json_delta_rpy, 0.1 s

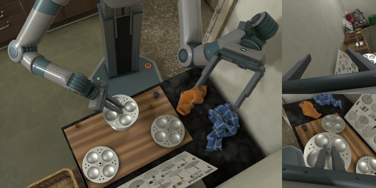R 488 -176 150, 31 58 -76, 89 -47 0, 17. L 707 77 600, 56 -77 -29, -81 -44 -40, 128. Camera 973 -291 1355, -40 17 -90, 31 95 4

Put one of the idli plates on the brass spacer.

{"right": {"position": {"x": 0.0, "y": -0.1, "z": -11.9}, "rotation": {"roll": 0.3, "pitch": -0.2, "yaw": 0.0}, "grip": 0.00}}
